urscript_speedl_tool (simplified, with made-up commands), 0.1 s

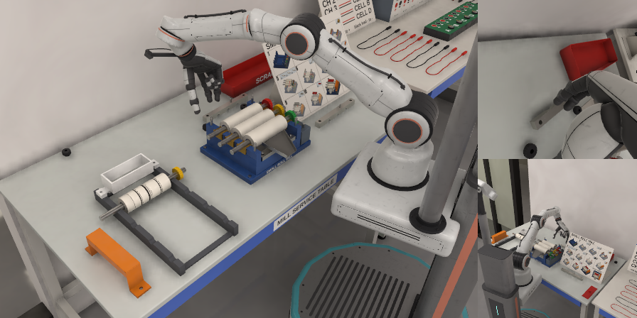R -118 880 1403, 21 92 -32, 35 24 91, 117, tips 21 -2 177, 35 135 178, 7 138 178, -14 57 94, -30 55 84. Base. Camera 1762, 0 63 78, 100 0 0

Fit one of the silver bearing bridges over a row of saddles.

speedl(in_tool([-0.020, 0.037, -0.001, -0.35, 0.04, -0.67]), a=5)
rq_move(70)
set_thumb([0.002, 0.049, -0.001])
set_index([-0.004, -0.052, -0.003])
set_middle([0.004, -0.046, -0.002])
set_ring([0.000, 0.000, 0.000])
set_little([0.000, 0.000, 0.000])
set_base([0.000, 0.000, 0.00])
